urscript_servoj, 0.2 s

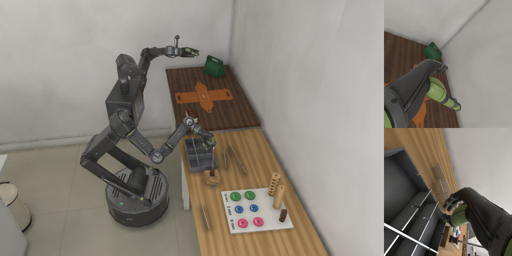R joints 42 12 -36 100 -5 -93 0, 583 -155 93, 24 -52 -82, 94 34 6, 13, tips 15 33 124, 24 61 125, 6 61 125, -10 40 66, -21 39 60. L joints 6 101 30 124 -128 91 -20, 441 473 451, 97 3 -25, 10 -97 24, 96, tips 15 12 123, 21 -106 124, 4 -106 125, -13 -107 122, -28 -104 102. Torso joints 344. Base. Camera 618 -1647 1441, -8 78 -62, 99 10 1
servoj([0.7310, 0.2117, -0.6205, 1.7490, -0.0956, -1.6270, 0.0043]) # right
rq_move(220) # right
set_thumb([0.015, 0.033, 0.124]) # right
set_index([0.024, 0.061, 0.125]) # right
set_middle([0.006, 0.061, 0.125]) # right
set_ring([-0.010, 0.040, 0.066]) # right
set_little([-0.021, 0.039, 0.060]) # right
servoj([0.1064, 1.7566, 0.5264, 2.1683, -2.2326, 1.5970, -0.3562]) # left
rq_move(0) # left
set_thumb([0.015, 0.012, 0.123]) # left
set_index([0.021, -0.106, 0.124]) # left
set_middle([0.004, -0.106, 0.125]) # left
set_ring([-0.013, -0.107, 0.122]) # left
set_little([-0.028, -0.104, 0.102]) # left
set_torso([0.344])
set_base([0.000, 0.000, 0.0000])

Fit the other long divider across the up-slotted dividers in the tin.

servoj([0.8632, 0.2159, -0.6717, 1.5103, -0.0147, -1.4730, 0.0343]) # right
set_thumb([0.015, 0.033, 0.125]) # right
set_index([0.023, 0.061, 0.125]) # right
